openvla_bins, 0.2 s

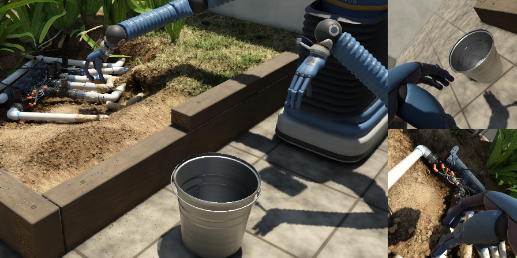R -435 -229 2060, -1 85 53, -96 -16 24, 46, tips 14 11 144, 24 69 142, 6 74 143, -10 35 58. L 362 -104 1536, -4 88 48, 62 -36 70, 116, tips 15 27 139, 23 -111 142, 6 -111 142, -11 -112 137. Camera 1086, 4 -87 -48

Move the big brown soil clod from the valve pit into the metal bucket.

139 114 95 127 127 124 68 128 128 128 128 128 128 128 128 128 128 128 128 128 128 128 128 128 128 255 128 128 128 128 128 128 128 128 128 128 128 128
